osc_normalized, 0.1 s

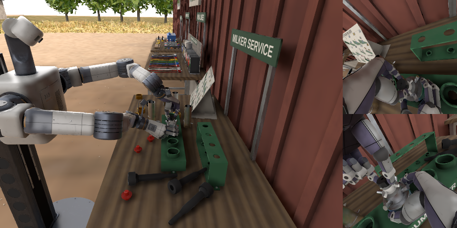R 636 126 84, 68 57 -46, 64 -77 0, 65, tips 16 7 124, 24 87 125, 7 88 125, -10 43 56, -22 42 51. L 639 128 157, -1 0 -100, -83 -56 1, 12, tips 16 -27 124, 15 -66 125, 6 -43 69, -10 -40 61, -21 -39 55. Base. Camera 600 -856 641, 3 90 -43, 100 -3 1

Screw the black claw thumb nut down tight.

[0.000, 0.000, 0.000, 0.000, 0.000, 0.000, -0.05, 0.000, 0.000, 0.000, 0.000, 0.000, 0.000, 0.000, 0.000, 0.000, 0.000, 0.000, 0.000, 0.000, 0.000, 0.000, 0.000, 0.000, 0.000, -0.001, -0.003, -0.339, 1.00, -0.002, -0.006, 0.001, 0.000, 0.007, 0.000, 0.000, 0.000, 0.000, 0.000, 0.000, 0.000, -0.001, -0.006, -0.003, 0.000, 0.000, 0.000]
